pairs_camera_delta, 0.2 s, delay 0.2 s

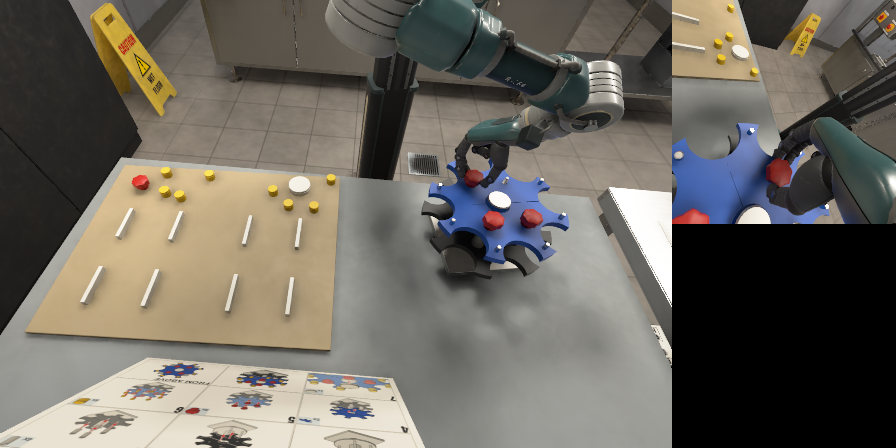R 269 -96 645, 2 65 76, -65 -57 50, 30, tips 15 22 125, 24 66 126, 7 67 126, -10 40 66, -21 39 59. Base. Camera 611, 4 -59 -81

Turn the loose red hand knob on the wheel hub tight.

position x=+1 y=+1 z=+1 rotation rx=-0.9 ry=+17.4 rz=+23.6 grip=-18 thumb thumb_x=+3 thumb_y=+27 thumb_z=-7 index index_x=-2 index_y=-11 index_z=-4 middle middle_x=-1 middle_y=-10 middle_z=-5 ring ring_x=+0 ring_y=+0 ring_z=-4 little little_x=+1 little_y=+0 little_z=-3 | base forward=+0 left=+0 turn_left=+0.0
